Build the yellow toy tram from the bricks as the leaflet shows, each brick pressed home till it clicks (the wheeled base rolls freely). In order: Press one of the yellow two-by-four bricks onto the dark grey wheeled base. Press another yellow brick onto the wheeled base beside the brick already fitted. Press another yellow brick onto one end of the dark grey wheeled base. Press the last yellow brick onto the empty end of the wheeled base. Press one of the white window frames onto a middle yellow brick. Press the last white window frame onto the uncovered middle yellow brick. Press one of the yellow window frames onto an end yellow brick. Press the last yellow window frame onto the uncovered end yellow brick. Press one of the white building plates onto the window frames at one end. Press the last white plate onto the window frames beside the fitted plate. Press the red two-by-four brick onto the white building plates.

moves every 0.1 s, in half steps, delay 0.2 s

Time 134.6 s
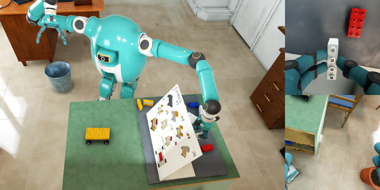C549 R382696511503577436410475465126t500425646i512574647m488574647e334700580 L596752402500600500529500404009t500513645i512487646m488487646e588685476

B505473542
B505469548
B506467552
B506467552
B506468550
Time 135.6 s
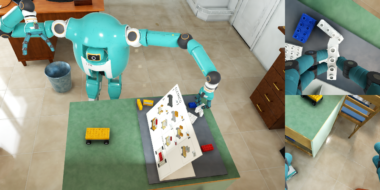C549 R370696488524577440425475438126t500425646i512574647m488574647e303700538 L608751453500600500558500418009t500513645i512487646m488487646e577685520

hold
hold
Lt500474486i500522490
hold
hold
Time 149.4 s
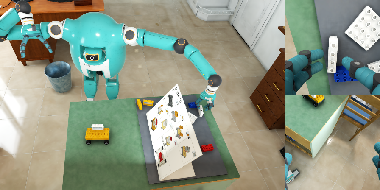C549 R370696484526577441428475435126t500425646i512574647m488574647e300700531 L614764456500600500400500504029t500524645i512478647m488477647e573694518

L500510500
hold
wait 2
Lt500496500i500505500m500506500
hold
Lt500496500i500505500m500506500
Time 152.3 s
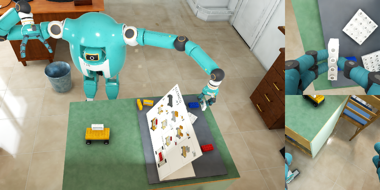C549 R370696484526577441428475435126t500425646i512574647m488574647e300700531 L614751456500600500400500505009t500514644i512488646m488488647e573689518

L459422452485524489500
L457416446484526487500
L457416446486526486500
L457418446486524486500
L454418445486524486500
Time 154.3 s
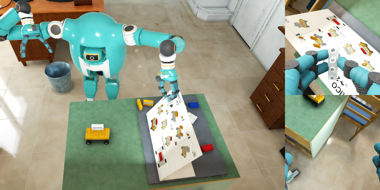C549 R370696485526577441428475435126t500425646i512574647m488574647e300700531 L542694413513590460434539565009t500514644i512488646m488488647e560676499

L401542484516524498500
L402544486516526498500
L403546485516526498500
L404548483518526497500
L404548483519526499500
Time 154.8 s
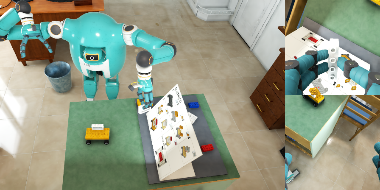C549 R370696484526577441428475435126t500425646i512574647m488574647e300700531 L514706409508595471452529583009t500514644i512488646m488488647e548679485

L403550483517526500500
L403548485515526500500
L403548485516528502500
L405548485516528502500
L405552485516526502500
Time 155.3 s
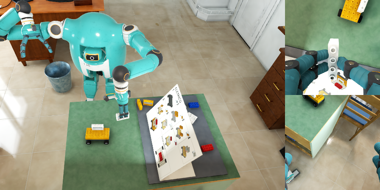C549 R370696484526577441428475435126t500425646i512574647m488574647e300700531 L488719405504599486475514596009t500514644i512488646m488488647e529684472

L407552484514524503500
L417556486510518503500
L430560487507512501500
L451554490
L467540492
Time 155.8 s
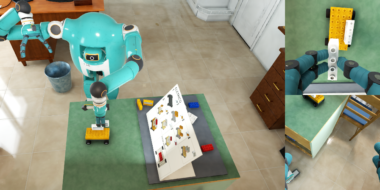C549 R370696484526577441428475435126t500425646i512574647m488574647e300700531 L463734401500600499496501600009t500514644i512488646m488488647e503689465

L483524496
hold
hold
hold
L497510497494502500500
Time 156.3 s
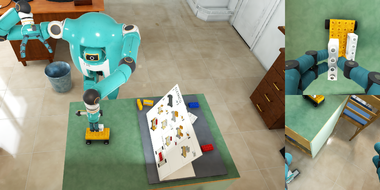C549 R370696485526577441428475435126t500425646i512574647m488574647e300700531 L457741400500600500497500600009t500514644i512488646m488488647e494693465

L495520498489504500500
L497530499493502499500
L499536498496500500500t500476488m500523489
L497538499
L500538500
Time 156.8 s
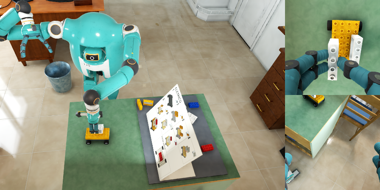C549 R370696485526577441428475435126t500425646i512574647m488574647e300700531 L456746400501600495499505600009t500514644i512488646m488488647e498695464

L500530500
L500522500
L500512500
hold
hold
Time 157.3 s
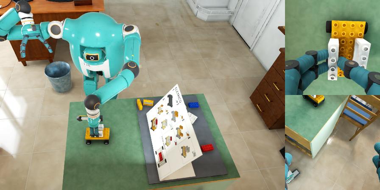C549 R370696485526577441428475435126t500425646i512574647m488574647e300700531 L456754400500600494499506600009t500514644i512488646m488489647e499700464

L500502500502502499500
L498504501
hold
hold
hold
L503500501
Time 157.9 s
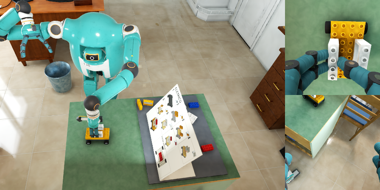C549 R370696484526577441428475435126t500425646i512574647m488574647e300700531 L456755400501600495500505600009t500514644i512488646m488489647e498700464

L503500501501500497500
hold
L499500498500500500500
L500500500
hold
hold
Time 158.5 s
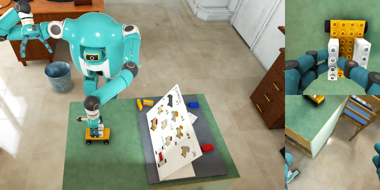C549 R370696485526577441428475435126t500425646i512574647m488574647e300700531 L456755400502600495500505600009t500514644i512488646m488489647e497700464

L500502500
L500506500
L500510500
L500512500
L500512500501500502500
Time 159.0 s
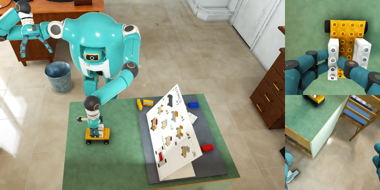C549 R370696485526577441428475435126t500425646i512574647m488574647e300700531 L456756400501600495500505600009t500514644i512488646m488489647e498700464

L500514500
L500518500
L500518500
hold
hold
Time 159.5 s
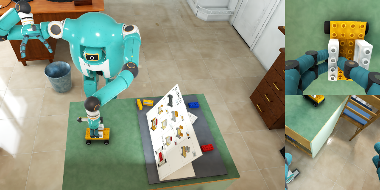C549 R370696485526577441428475435126t500425646i512574647m488574647e300700531 L456757400500600495500505600009t500514644i512488646m488489646e498701464

L502510499
L502506499
L502504499
L500502500
L500502500
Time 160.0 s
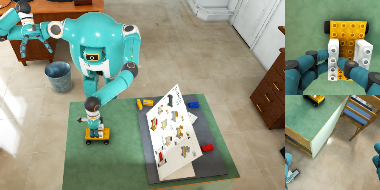C549 R370696485526577441428475435126t500425646i512574647m488574647e300700531 L456757400500600495500505600009t500515644i512488646m488489646e498701464

hold
hold
L500500500t500487495i500511496m500512495
Lt500500499i500501500m500501500
L500500500t500501500i500499500m500499500
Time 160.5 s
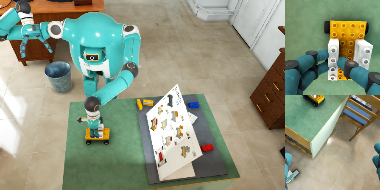C549 R370696485526577441428475435126t500425646i512574647m488574647e300700531 L456757400500600495500505600009t500515644i512488646m488489646e498701464

L500498500t500502500i500497500m500497500
Lt500503500i500496500m500496500
L501494502t500507500i500492500m500490500
L503476501498500501500t500507500m500492500
L506458504496500500500t500504501
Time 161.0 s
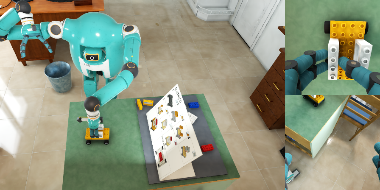C549 R370696485526577441428475435126t500425646i512574647m488574647e300700531 L456756400500600495500505600016t500518645i512485647m488485647e498701464

L518460517490500502500
L531474528482502503500
L540484534478502505500
L542484539478502505500
L550486549474502504500
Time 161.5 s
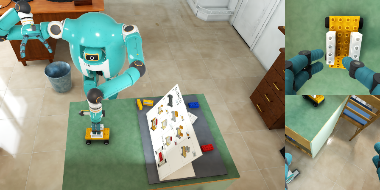C549 R370696485526577441428475435126t500425646i512574647m488574647e300700531 L460748403499599487500513599029t500524646i512478647m488478647e511698465

L558488558470502506500
L566490568474504504500
L573492574481504501500
L575498573494502496500
L574502571504502494500
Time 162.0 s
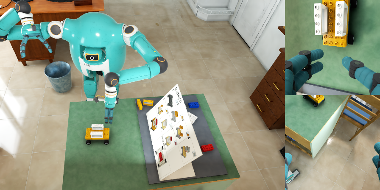C549 R370696485527577441428475435126t500425646i512574647m488574647e300700531 L475745417495593462501538593029t500524646i512478647m488477647e541698478

L574504571513504495500
L576506571517504495500
L575506569520504496500
L575506569522502495500
L575508567524502497500
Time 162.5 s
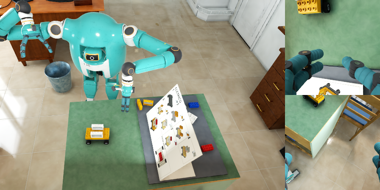C549 R370696485526577441428475435126t500425646i512574647m488574647e300700531 L496745437497594466505535594029t500524646i512478647m488477647e561693496

L575508567524504497500
L577508568523504497500
L575508569523504497500
L568522561523502497500
L560540551519502499500
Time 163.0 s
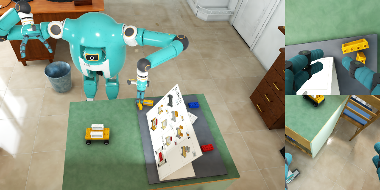C549 R370696484526577441428475435126t500425646i512574647m488574647e300700531 L517747456499599486508514599029t500524646i512478647m488477647e571684516

L539548532513502499500
L517546515
L504532505
hold
hold
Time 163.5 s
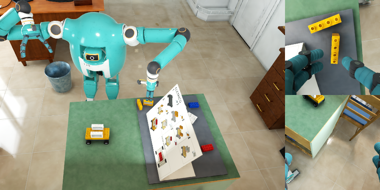C549 R370696485526577441428475435126t500425646i512574647m488574647e300700531 L529757468500600500510500599029t500524646i512478647m488477647e574681526

hold
L498512501
L495524504
L496534506
L499536503
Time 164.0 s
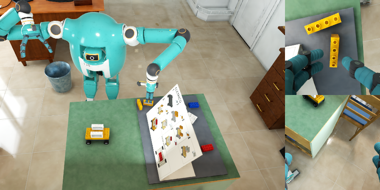C549 R370696485526577441428475435126t500425646i512574647m488574647e300700531 L529760469500600500510500599029t500524646i512478647m488477647e574682526

L501528502
L500516500500498500500
L500508500
hold
hold
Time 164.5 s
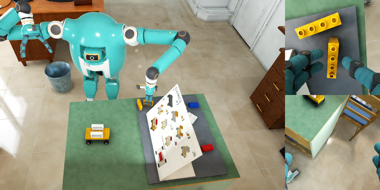C549 R370696485526577441428475435126t500425646i512574647m488574647e300700531 L529767469500600500509500600029t500524646i512478647m488477647e574685524

Lt500495500i500504500m500505500
Lt500494500i500505500m500506500
Lt500494500i500505500m500506500
Lt500494500i500505500m500506500
Lt500494500i500505500m500506500
Lt500494500i500505500m500506500
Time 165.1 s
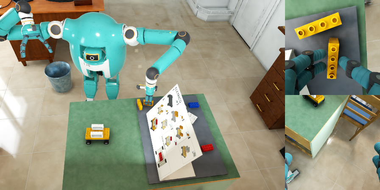C549 R370696485526577441428475435126t500425646i512574647m488574647e300700531 L529767469500600500509500600018t500518646i512482647m488483647e574685524

Lt500498499i500501499m500502499
Lt500489495i500508497m500509496
Lt500479489i500515493m500516492
Lt500473485i500521491m500522490
L500498500t500473485i500521491m500522490
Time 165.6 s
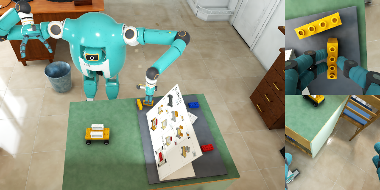C549 R370696485526577441428475435126t500425646i512574647m488574647e300700531 L529767469500600500509500600011t500514646i512485646m488486647e574685524

L500484500
L500466500
L500450500i500521490
L498440501
L498446501
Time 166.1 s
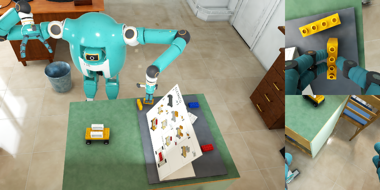C549 R370696484526577441428475435126t500425646i512574647m488574647e300700531 L529762469500600500509500600009t500513645i512486646m488487646e574683525

L500462500
L500480500
hold
hold
hold
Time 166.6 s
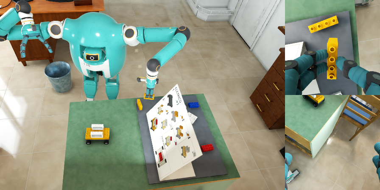C549 R370696484526577441428475435126t500425646i512574647m488574647e300700531 L529751469500600500509500600009t500513645i512486646m488487646e574679528

R514488481503500501500t500508500i500492500m500492500e496456517 L490480491493490499500
R526478463504502500500t500512500i500488500m500488500e498412533 L482462482487480499500
R526482463503504501500t500511500i500489500m500489500e505408535 L482462482487480499500
R524492469503502501500t500509499i500496499m500496499e509428522 L485474484489482500500
R521496472503502501500t500504502i500496501m500496501e514444503 L485478484489484500500
R519494473503504501500t500496500i500498500m500498500e510472472 L485478484489486500500
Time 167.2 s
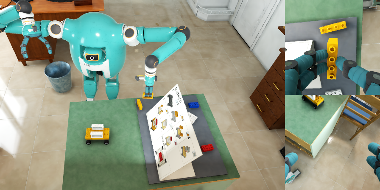C549 R374693479525578443428476435110t500436646i512562647m488562647e300686537 L526745466501600493499507600009t500513645i512486646m488487646e573679527

R519496473504502500500t500499500i500497500m500497500e515496440 L484482487490486502500
R522494474504502500500t500502498 L486476486490484502500
R534498460505504502500t500504500i500498500m500498500 L478470479486476503500
R552494438508504503500t500517501i500488501m500488501 L464452465476464505500
R568490418511506506500t500503500i500498500m500498500 L451446449471454509500e485508448
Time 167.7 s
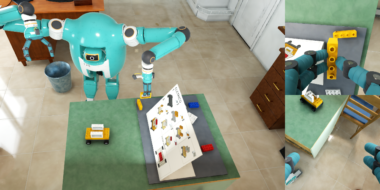C549 R380692472522581446427477436103t500439646i512558647m488558647e304679527 L522739462503599483484517597009t500513645i512486646m488487646e573679525

R575492413512506508500t500511500i500491500m500491500e589476384 L443454439476450516500e477512432
R576494415509506507500t500492499i500506499m500506499e582462419 L436470433485448521500
R571500415509504505500t500493499e581470433 L429490427496446523500
R567502415506500504500 L425498421505446524500
R566518413504498505500 L423510417515448522500
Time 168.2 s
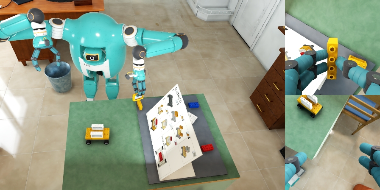C549 R398691451515587453425479437085t500449646i512551647m488551647e325675495 L508728447503594466444530577009t500513645i512486646m488487646e568682509

R564528413502496504500 L426508418518448518500
R560542419498492501500 L428506424521448515500
R554560431497494497500 L428506424522448511500
R547574440499500492500 L427508422523446508500
R544586448501506487500 L431518425522448506500
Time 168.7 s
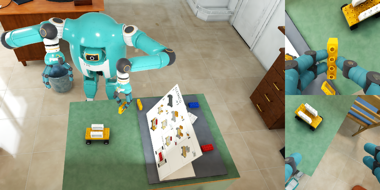C549 R416697429511590457428478435100t500441645i512557647m488557647e346675480 L488729426501598480409509541009t500513645i512486646m488487646e546689481

R542594455502510484500 L438534432519454505500
R541596462503514481500 L456546449514466503500
R538596467505516481500 L479550474505482502500
R538594467508516482500 L494538491500494500500
R535592464507514484500 L501518497
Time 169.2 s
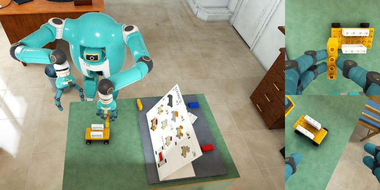C549 R428721416518589458422487439100t500441645i512558647m488558647e354689474 L471736408500600500400500500009t500513645i512486646m488487646e515692467

R525578462504510490500
R513554462
R507530474499502498500
R504514488
hold
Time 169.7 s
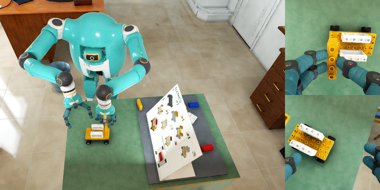C549 R436742406524589461415500447100t500441645i512558647m488558647e362702472 L470741406501600500400501497009t500513645i512486646m488487646e514694466

hold
R498498501
R500504500500498500500 L502508499499500498500
R504516498 L502518499500502494500
R506530498500496500500 L499528498501504493500
